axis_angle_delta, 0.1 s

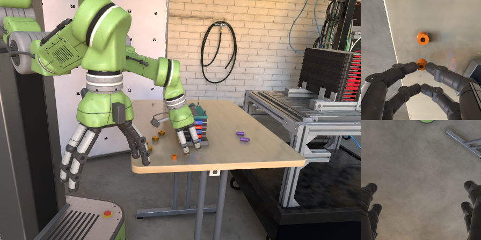R 411 -423 840, 0 0 -100, 61 79 0, 126, tips 18 -74 147, 18 74 147, -18 74 147, -18 -74 147. L 531 -77 735, 33 12 -94, -33 95 1, 10, tips 18 14 146, 18 -13 146, -18 -6 143, -18 7 144. Base. Camera 606 -847 1099, -14 93 -33, 98 17 5

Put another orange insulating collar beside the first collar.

right position: 0.0 0.0 0.0
left position: -0.1 0.0 -1.5; rotation: -0.83 -0.35 -0.43 0.5; gripper: 0.0; thumb: 0.0 -0.8 -0.3; index: 0.0 1.2 -0.5; middle: 0.0 0.6 -0.3; ring: 0.0 -0.6 -0.3
base: 0.0 0.0 0.0
